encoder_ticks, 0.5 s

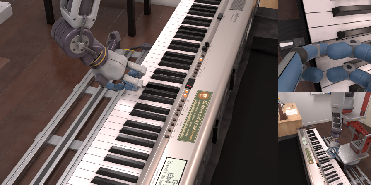R joints -47 72 127 -4 -57 55, 511 362 93, 37 48 -79, 93 -18 33, 0, tips 0 0 147, 18 11 108, -18 11 108, -18 -11 108. Torso joints 552. Camera 885 -564 809, -29 75 -59, 94 34 -3
1517,2871,3492,1999,1404,2678,0,0,0,147,18,11,108,-18,11,108,-18,-11,108,552

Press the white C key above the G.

1546,2837,3542,1979,1388,2664,0,0,0,146,18,12,109,-18,11,109,-18,-11,109,552
